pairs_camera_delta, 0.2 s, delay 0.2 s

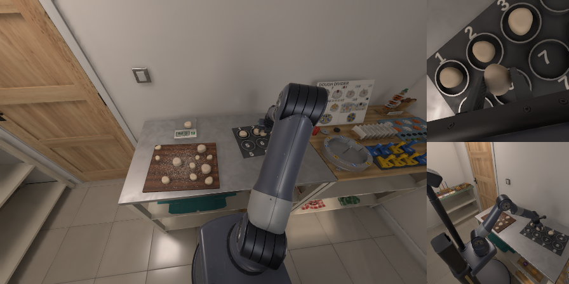R 315 -67 887, 8 30 95, 98 14 -13, 41. Base. Head -10 48. Camera 707, 0 -67 -74

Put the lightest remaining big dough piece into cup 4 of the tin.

position x=+91 y=-38 z=+34 rotation rx=+0.2 ry=+8.2 rz=+8.8 grip=-1 | base forward=+0 left=+0 turn_left=+0.0
